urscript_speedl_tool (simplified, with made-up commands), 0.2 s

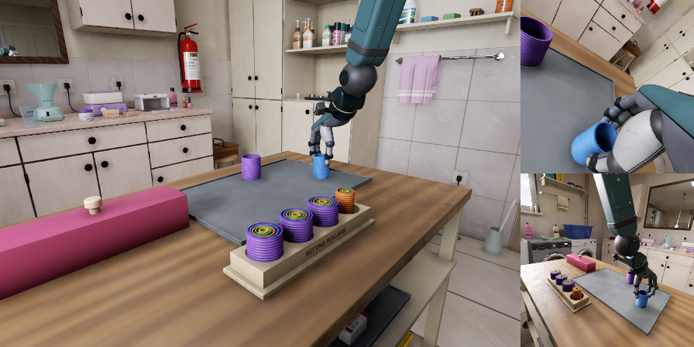R 161 215 800, 0 100 0, -31 0 95, 38, tips 15 21 124, 23 74 125, 6 73 125. Camera 274, -1 30 95, 100 2 0

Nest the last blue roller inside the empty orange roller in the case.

speedl(in_tool([0.000, -0.001, -0.041, 0.00, 0.00, 0.00]), a=5)
rq_move(194)
set_thumb([0.000, 0.000, 0.000])
set_index([0.000, -0.014, -0.003])
set_middle([0.000, -0.007, -0.001])
